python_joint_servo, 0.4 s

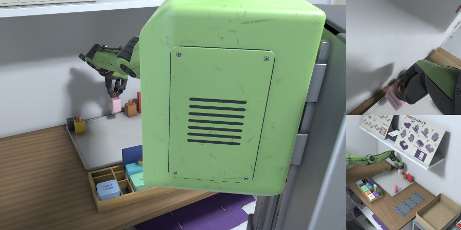R joints 39 50 25 -66 91, 398 -754 127, 15 -9 -99, -52 -85 0, 10, tips 14 34 124, 25 60 126, 6 60 125, -10 42 56. Torso joints 795. Base. Camera 64 369 662, 7 -87 -48, -100 -10 2
arm.servo_j([0.686, 0.881, 0.442, -1.150, 1.589])
arm.gripper.move(0.010)
arm.move_thumb(0.014, 0.034, 0.124)
arm.move_index(0.025, 0.060, 0.126)
arm.move_middle(0.006, 0.060, 0.125)
arm.move_ring(-0.010, 0.042, 0.056)
torso.move(0.795)
base.move(0.000, 0.000, 0.000)

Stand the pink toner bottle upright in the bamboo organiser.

arm.servo_j([0.683, 0.879, 0.444, -1.149, 1.592])
arm.gripper.move(0.000)
arm.move_thumb(0.017, 0.051, 0.119)
arm.move_index(0.022, 0.048, 0.123)
arm.move_middle(0.006, 0.053, 0.122)
arm.move_ring(-0.010, 0.044, 0.055)
torso.move(0.800)
